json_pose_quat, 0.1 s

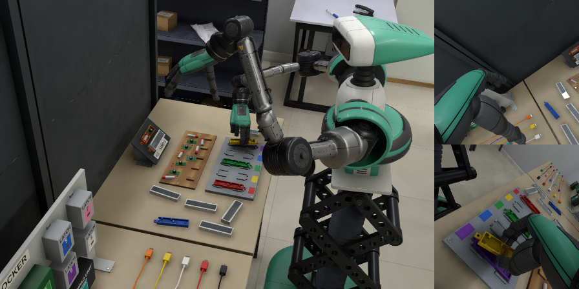R 406 -110 888, -2 3 -100, -27 96 3, 22, tips 15 27 124, 24 64 126, 7 64 126, -10 42 56, -22 42 51. L 480 365 1332, 0 0 -100, -100 0 0, 96, tips 15 12 123, 21 -106 124, 4 -106 125, -13 -107 122, -28 -104 102. Base. Camera 194 1429 1946, 16 -80 -57, -97 -24 6
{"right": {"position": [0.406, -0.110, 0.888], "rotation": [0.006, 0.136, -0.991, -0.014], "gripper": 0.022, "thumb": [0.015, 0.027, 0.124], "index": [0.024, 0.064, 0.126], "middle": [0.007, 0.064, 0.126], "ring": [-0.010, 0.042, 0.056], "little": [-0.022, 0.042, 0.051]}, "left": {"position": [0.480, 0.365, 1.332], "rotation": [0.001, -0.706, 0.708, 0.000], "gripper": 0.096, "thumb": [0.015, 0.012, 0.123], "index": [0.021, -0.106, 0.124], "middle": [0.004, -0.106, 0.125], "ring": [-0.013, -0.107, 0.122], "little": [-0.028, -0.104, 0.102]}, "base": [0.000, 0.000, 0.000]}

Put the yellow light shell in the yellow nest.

{"right": {"position": [0.406, -0.052, 0.890], "rotation": [0.001, 0.097, -0.995, -0.018], "gripper": 0.007, "thumb": [0.015, 0.039, 0.121], "index": [0.023, 0.059, 0.124], "middle": [0.006, 0.057, 0.123], "little": [-0.022, 0.041, 0.051]}, "left": {"position": [0.480, 0.366, 1.331]}}
